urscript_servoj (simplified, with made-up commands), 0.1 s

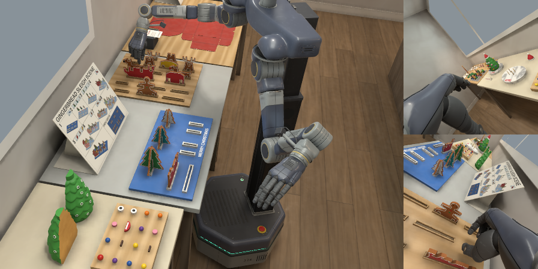R joints 74 67 -81 58 103 -79 -83, 471 -442 955, 0 1 -100, 49 87 1, 11, tips 15 29 125, 15 65 126, 6 44 74, -10 41 66, -21 39 60. L joints 91 44 2 92 50 -89 -37, 233 697 1169, 39 27 -88, -73 -49 -48, 96, tips 15 12 123, 21 -106 124, 4 -106 125, -13 -107 122, -28 -104 102. Torso joints 676. Base. Camera 662 1451 2128, -21 -72 -66, -97 22 6
right: servoj([1.2960, 1.1724, -1.4087, 1.0155, 1.7989, -1.3828, -1.4452])
right: rq_move(226)
right: set_thumb([0.015, 0.029, 0.125])
right: set_index([0.015, 0.065, 0.126])
right: set_middle([0.006, 0.044, 0.074])
right: set_ring([-0.010, 0.041, 0.066])
right: set_little([-0.021, 0.039, 0.060])
left: servoj([1.5942, 0.7683, 0.0435, 1.6099, 0.8733, -1.5576, -0.6527])
left: rq_move(0)
left: set_thumb([0.015, 0.012, 0.123])
left: set_index([0.021, -0.106, 0.124])
left: set_middle([0.004, -0.106, 0.125])
left: set_ring([-0.013, -0.107, 0.122])
left: set_little([-0.028, -0.104, 0.102])
set_torso([0.676])
set_base([0.000, 0.000, 0.0000])

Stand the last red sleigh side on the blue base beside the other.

right: servoj([1.1975, 1.2010, -1.3718, 0.7587, 1.8227, -1.4779, -1.6733])
right: rq_move(227)
set_base([0.000, 0.000, 0.0004])
